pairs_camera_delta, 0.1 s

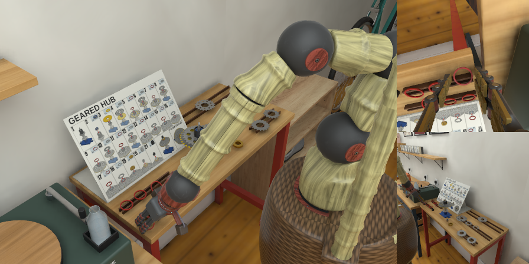R -143 264 1124, -38 49 79, -77 31 -56, 48. Base. Camera 919, -1 -80 -60

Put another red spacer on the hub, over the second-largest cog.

position x=-3 y=+4 z=+6 rotation rx=+0.0 ry=-0.2 rz=+0.3 | base forward=+0 left=+0 turn_left=+0.0
